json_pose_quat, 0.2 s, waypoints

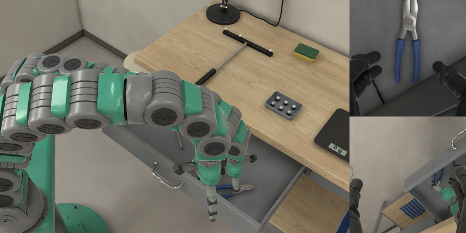R 585 -367 365, 0 0 -100, -4 100 0, 126, tips 0 -75 146, 12 74 147, -12 74 147. L 748 -189 69, 3 -2 -100, 0 -100 2, 73, tips 0 45 146, 12 -46 147, -12 -46 147. Camera 395 -847 1236, 14 64 -75, 98 -20 2
{"right": {"position": [0.585, -0.367, 0.365], "rotation": [0.000, 0.019, -1.000, 0.000], "gripper": 0.126, "thumb": [0.000, -0.075, 0.146], "index": [0.012, 0.074, 0.147], "middle": [-0.012, 0.074, 0.147]}, "left": {"position": [0.748, -0.189, 0.069], "rotation": [0.008, 1.000, -0.001, 0.017], "gripper": 0.073, "thumb": [0.000, 0.045, 0.146], "index": [0.012, -0.046, 0.147], "middle": [-0.012, -0.046, 0.147]}}

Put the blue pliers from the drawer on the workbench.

{"left": {"position": [0.739, -0.188, 0.037], "rotation": [0.001, 1.000, -0.001, 0.005], "gripper": 0.071, "thumb": [0.000, 0.044, 0.146], "index": [0.012, -0.043, 0.147], "middle": [-0.012, -0.043, 0.147]}}
